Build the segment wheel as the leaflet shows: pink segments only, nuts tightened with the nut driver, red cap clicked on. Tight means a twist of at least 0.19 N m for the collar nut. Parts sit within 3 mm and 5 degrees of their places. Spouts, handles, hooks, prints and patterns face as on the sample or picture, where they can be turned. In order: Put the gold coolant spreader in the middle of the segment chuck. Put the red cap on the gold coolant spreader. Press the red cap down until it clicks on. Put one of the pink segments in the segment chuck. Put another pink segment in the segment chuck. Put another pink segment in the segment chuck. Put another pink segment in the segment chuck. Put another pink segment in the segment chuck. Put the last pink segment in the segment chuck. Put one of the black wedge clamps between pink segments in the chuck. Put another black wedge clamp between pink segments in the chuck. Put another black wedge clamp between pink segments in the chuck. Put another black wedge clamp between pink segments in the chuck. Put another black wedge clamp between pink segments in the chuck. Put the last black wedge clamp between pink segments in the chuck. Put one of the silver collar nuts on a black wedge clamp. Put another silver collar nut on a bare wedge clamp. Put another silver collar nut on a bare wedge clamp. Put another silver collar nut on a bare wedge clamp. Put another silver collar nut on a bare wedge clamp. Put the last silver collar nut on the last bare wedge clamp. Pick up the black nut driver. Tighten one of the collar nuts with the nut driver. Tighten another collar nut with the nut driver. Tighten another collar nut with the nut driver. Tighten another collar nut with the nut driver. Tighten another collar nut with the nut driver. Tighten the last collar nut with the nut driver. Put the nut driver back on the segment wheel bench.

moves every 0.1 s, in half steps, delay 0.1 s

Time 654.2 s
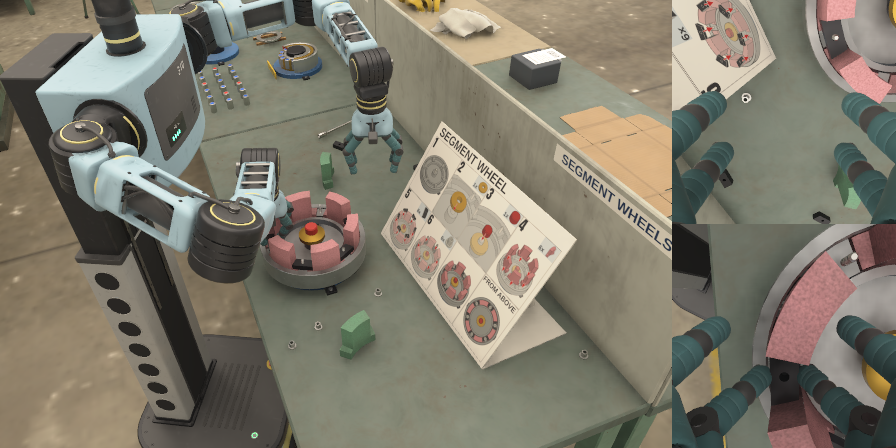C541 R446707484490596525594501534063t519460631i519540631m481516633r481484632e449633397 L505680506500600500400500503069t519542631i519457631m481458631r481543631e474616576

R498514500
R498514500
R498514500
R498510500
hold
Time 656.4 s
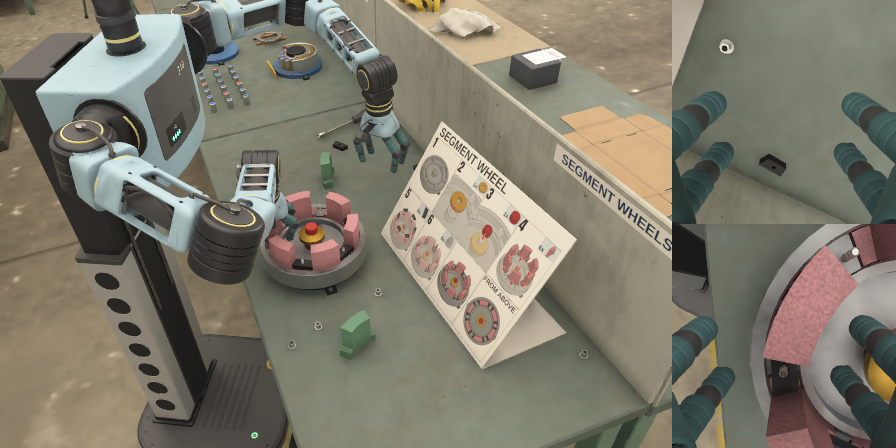C541 R446706483491597524595501532077t519453631i519546631m481541632r481456631e449633396 L512699538504600505422500563069t519542631i519457631m481458631r481543631e464622592

R533384445469530491500 L578562617507580491500
R536386439467532493500 L573554599507566491500
R535406441470528495500 L559546576505550492500
R531428447476522496500 L545540554503536492500
R520456462 L529526533
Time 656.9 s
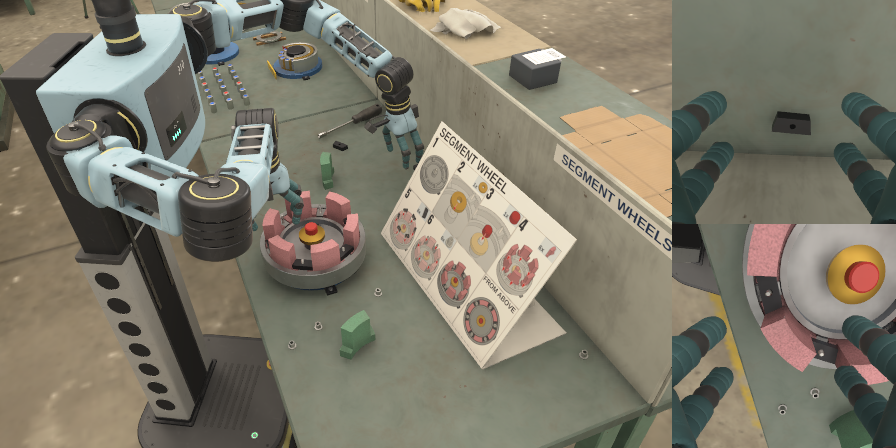C541 R453686473499600507599500515069t519458631i519543631m481542631r481457631e449619394 L527711560512599505464500593069t519542631i519457631m481458631r481543631e461626596

R510478477490506499500 L515512515502510496500
hold
L500500500
hold
hold
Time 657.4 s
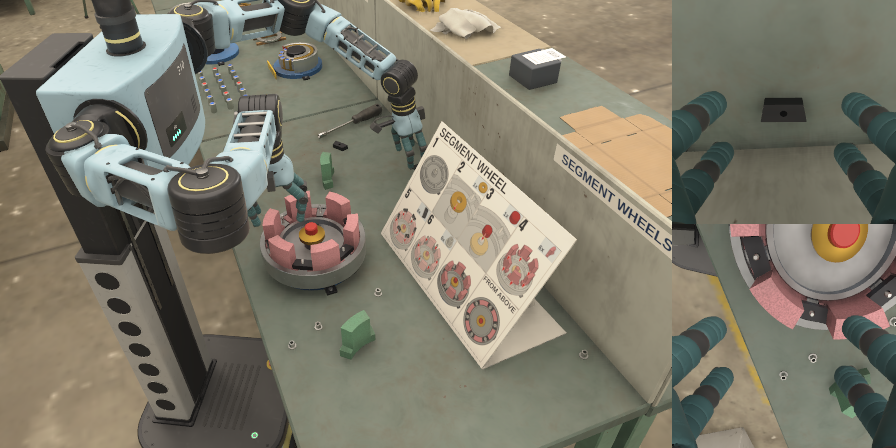C541 R456681469500600500600500510069t519458631i519543631m481542631r481457631e448615393 L531715564515599505473500596069t519542631i519457631m481458631r481543631e462628595

hold
hold
L498498496
R498500496 L497496494
hold
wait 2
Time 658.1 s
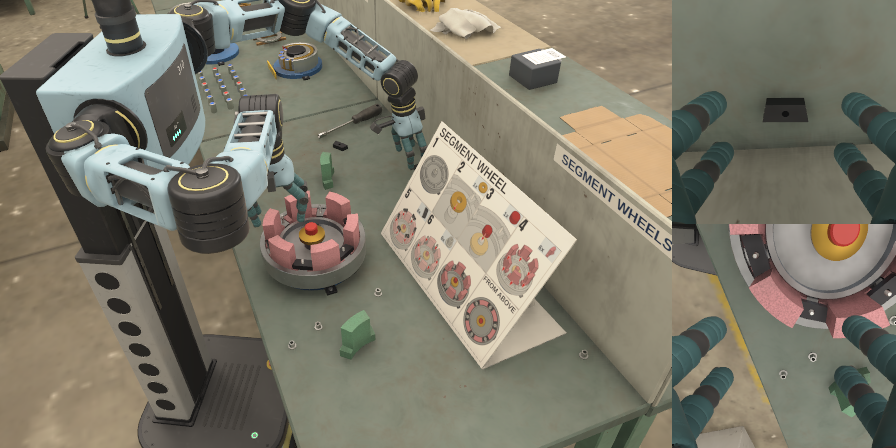C541 R456681468500600500600500510069t519458631i519543631m481542631r481457631e448615393 L531715564515599505473499596069t519542631i519457631m481458631r481543631e462628595

L498498498
hold
hold
L500500502498500500500
L500500504498498500500
L500500504e507496495
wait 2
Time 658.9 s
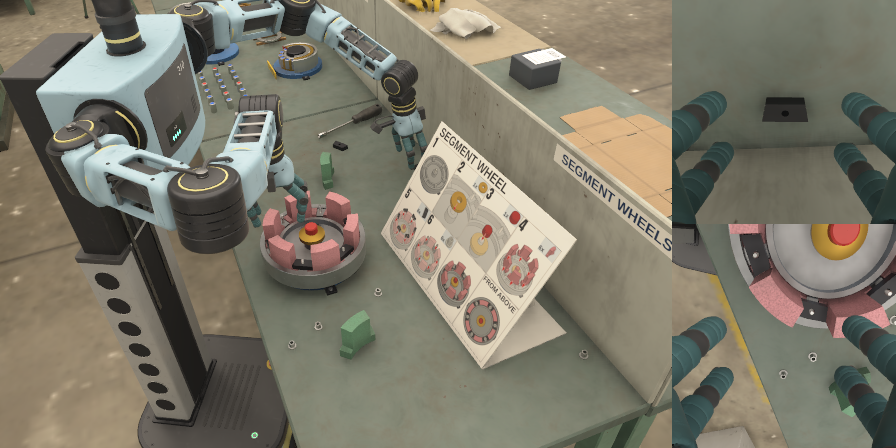C541 R456681468500600500600500510069t519458631i519543631m481542631r481457631e448615393 L531715564514599504472500596069t519542631i519457631m481458631r481543631e462628595

hold
hold
hold
Lt500513501i500491500m500510500r500490500
Lt500515500
Lt500522497i500484498m500508500
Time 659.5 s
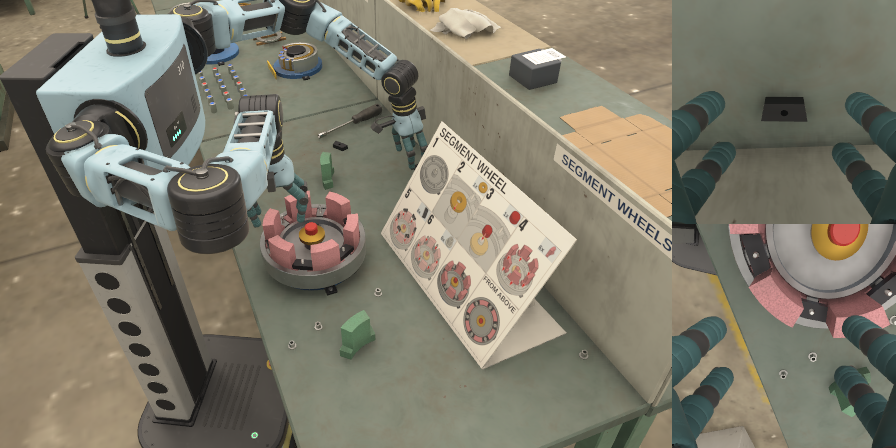C541 R456681468500600500600500510069t519458631i519543631m481542631r481457631e448615393 L531715564515599504472500596078t519549632i519454631m481461631r481539631e462627595

Lt500525492i500484497
Lt500522492i500484496
Lt500518492i500485495
Lt500513493i500488496
Lt500511494i500490497
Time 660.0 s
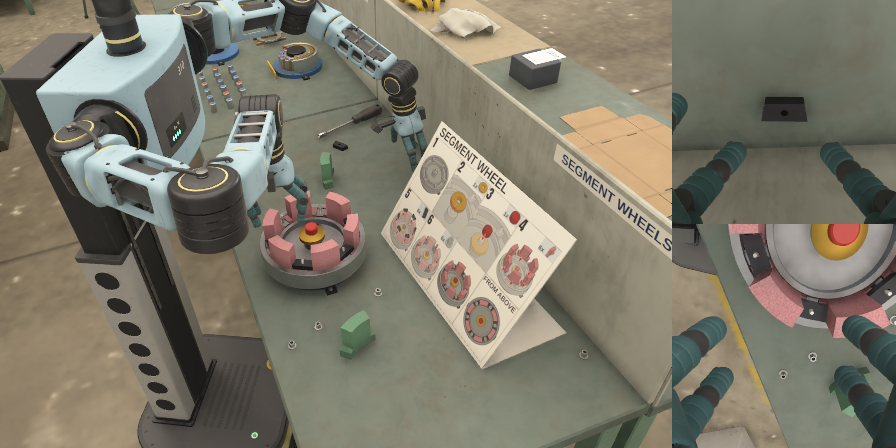C541 R456681468500600500600500510069t519458631i519543631m481542631r481457631e448615393 L531715564514599504472500596112t519581623i519433627m481467631r481533631e462627595

Lt500510494i500493498
Li500493498
Li500494498
Li500494497
Li500493497
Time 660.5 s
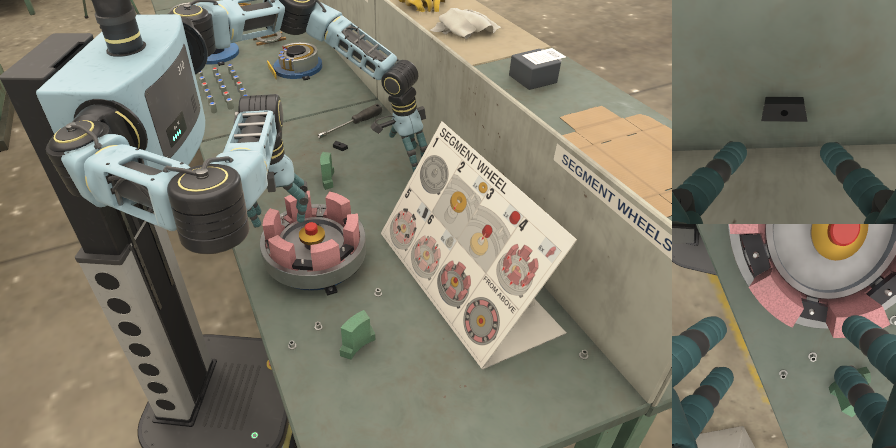C541 R456681468500600500600500510069t519458631i519543631m481542631r481457631e448615393 L531715564514599504472500596112t519592615i519421624m481467631r481533631e462628595

Li500494497
Li500494497
L498502498i500493496
L498506498i500493495
L498512498
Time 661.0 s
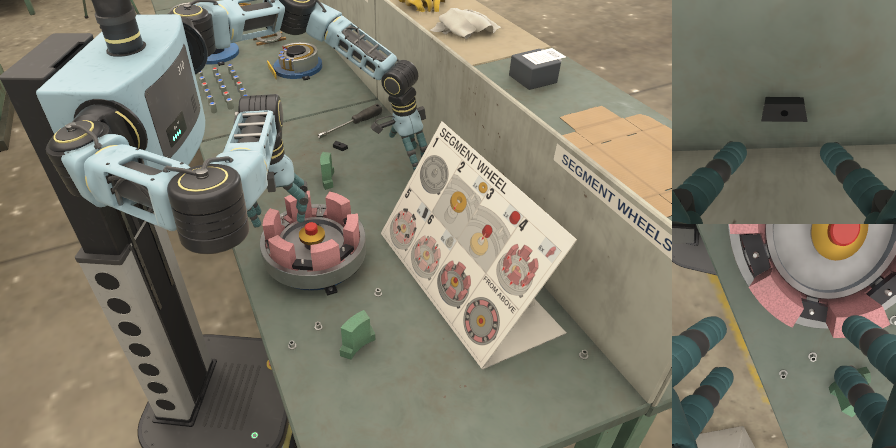C541 R456681468500600500600500510069t519458631i519543631m481542631r481457631e448615393 L531715564515599504472500596112t519592615i519412619m481467631r481533631e462628595

L498514500
L496516500i500499499
L496516500i500499499
L496516500i500499499
L498518500
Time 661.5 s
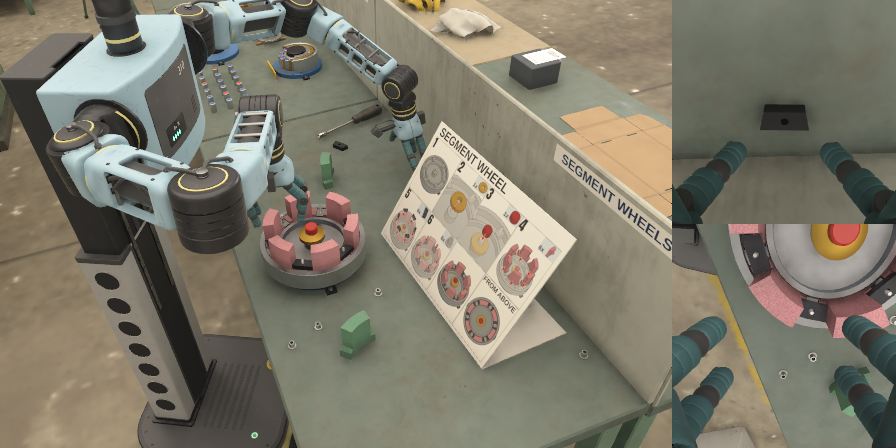C541 R456681468500600500600500510069t519458631i519543631m481542631r481457631e448615393 L531718564515599504472500596112t519592615i519408615m481467631r481533631e463629594

L498518498i500499499
L498518498
L498518498
L498518500
L498518500
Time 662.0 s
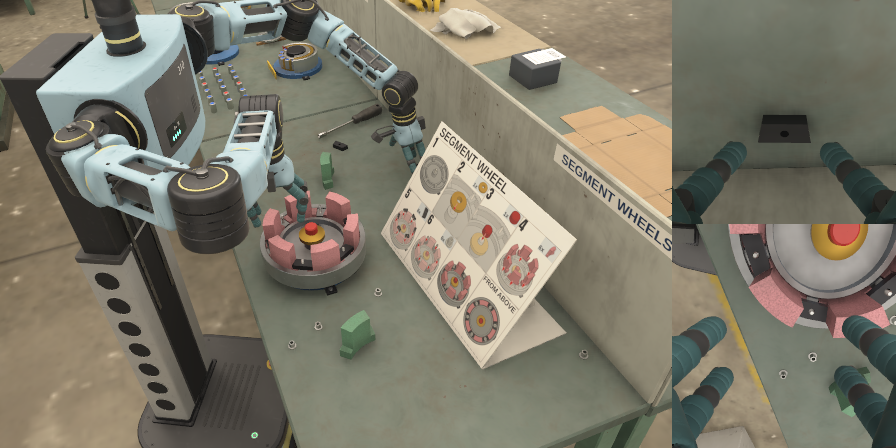C541 R456681468500600500600500510069t519458631i519543631m481542631r481457631e448615393 L531722564514599504472500596112t519592615i519407615m481467631r481533631e463631593

L498516500
L496516500
L496514498
L496514498
L498512498
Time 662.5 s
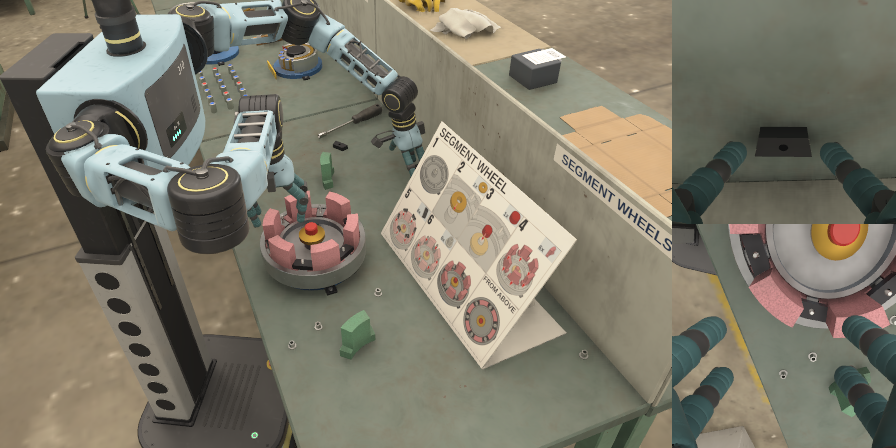C541 R456681468500600500600500510069t519458631i519543631m481542631r481457631e448615393 L531726564514599504472500596112t519592615i519407615m481467631r481533631e464633592

L498510498
L498508500
hold
L498502500
hold
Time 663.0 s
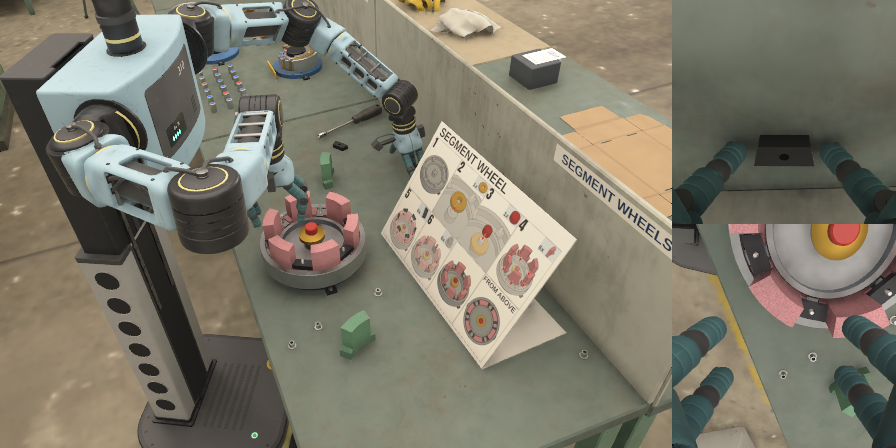C541 R456681468500600500600500510069t519458631i519543631m481542631r481457631e448615393 L531728564515599504472500596112t519592615i519407615m481467631r481533631e464634591

hold
hold
L496500498
hold
hold
L498500500
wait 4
Lr500500499
hold
L498498500
Lm500501500
